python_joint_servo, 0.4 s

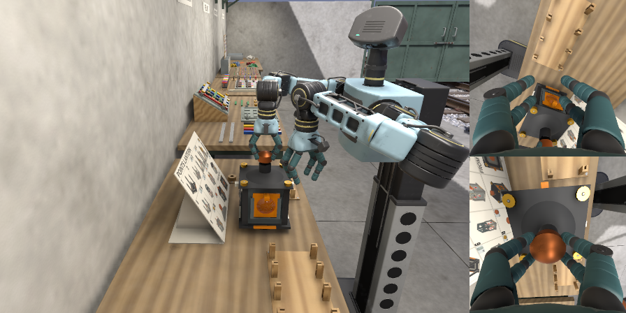R joints 97 6 -86 89 -83 95 87, 412 60 263, 0 0 -100, -100 8 0, 37, tips 19 -26 130, 19 27 130, -19 27 131, -19 -27 131. L joints 114 84 -93 135 107 -103 -105, 326 290 296, -1 0 -100, 93 38 -1, 38, tips 19 27 131, 19 -27 131, -19 -26 131, -19 27 131. Torso joints 738. Base. Camera 492 1059 676, 2 -92 -39, -100 -2 0
right.servo_j([1.692, 0.109, -1.501, 1.546, -1.456, 1.656, 1.523])
right.gripper.move(0.037)
right.move_thumb(0.019, -0.026, 0.130)
right.move_index(0.019, 0.027, 0.130)
right.move_middle(-0.019, 0.027, 0.131)
right.move_ring(-0.019, -0.027, 0.131)
left.servo_j([1.981, 1.464, -1.615, 2.349, 1.866, -1.797, -1.837])
left.gripper.move(0.038)
left.move_thumb(0.019, 0.027, 0.131)
left.move_index(0.019, -0.027, 0.131)
left.move_middle(-0.019, -0.026, 0.131)
left.move_ring(-0.019, 0.027, 0.131)
torso.move(0.738)
base.move(0.000, 0.000, 0.000)

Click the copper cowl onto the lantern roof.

right.servo_j([1.674, 0.112, -1.513, 1.549, -1.461, 1.645, 1.521])
right.gripper.move(0.020)
right.move_thumb(0.018, 0.004, 0.117)
right.move_index(0.019, -0.017, 0.106)
right.move_middle(-0.019, -0.018, 0.106)
right.move_ring(-0.019, 0.017, 0.107)
left.move_thumb(0.019, 0.028, 0.131)
